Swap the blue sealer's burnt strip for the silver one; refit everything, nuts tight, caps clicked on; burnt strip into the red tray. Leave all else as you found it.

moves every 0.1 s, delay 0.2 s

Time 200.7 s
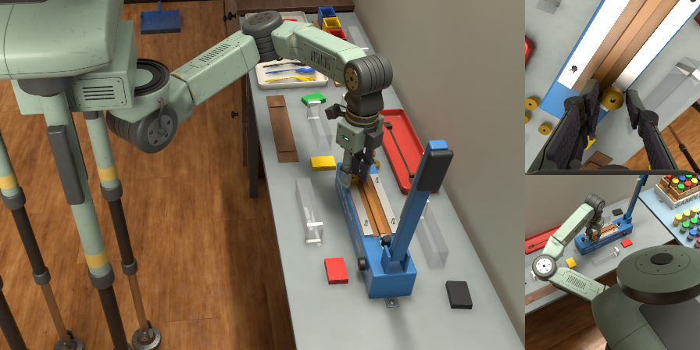C541 R547705492500600500427500432032e501665567

R500499500500442500500
R500500500500439500500e494479499
R500500499500439500500
R500500500500439499500
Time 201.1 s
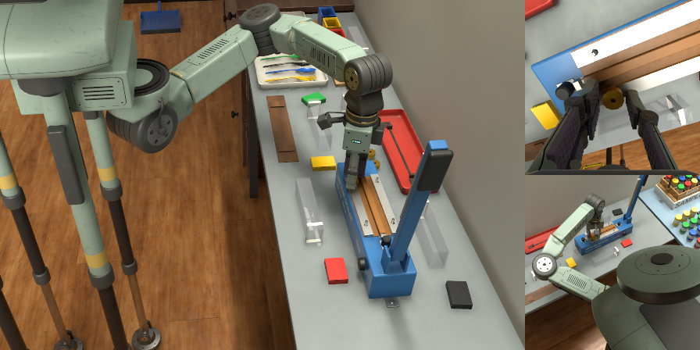C541 R547705492500600500496500400032e499658567

R500500500500439499500
R500500501500439500500
R500500500499439500500e496490499
R500500500499439500500e499498500
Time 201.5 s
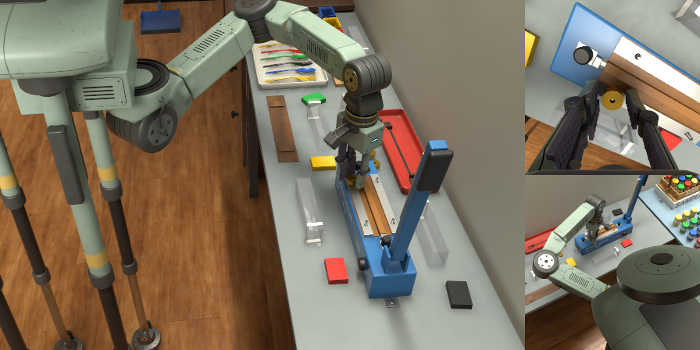C541 R547705492500600500568500426032e497652566

R500500500500438500500e499496499
R500499500500440500500e500500500
R500499500500439500500e500499499
R500500500500440500500e501503501
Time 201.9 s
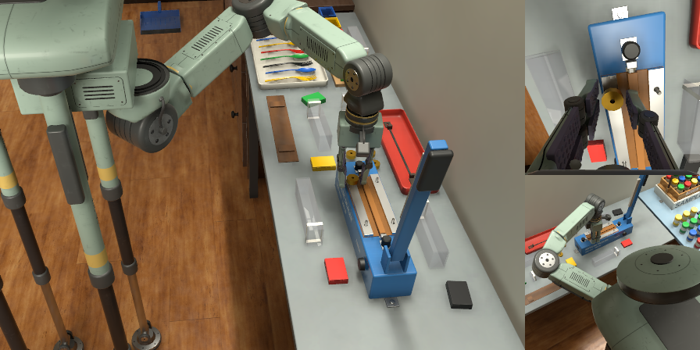C541 R547705492500600500600500508032e496649566

R500500500500438500500
R500500499500439500500e500500500
R500500500500440500500e500500500
R500501500500440500500e502506501
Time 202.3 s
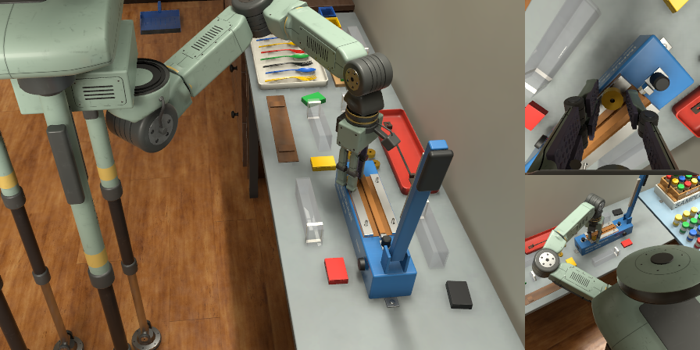C541 R547705492500600500556500583032e496648566

R500500500500438500500e500500500
R500500500500439500500e500500500
R500499501500440500500e499498500
R500500500500445500482e500500500
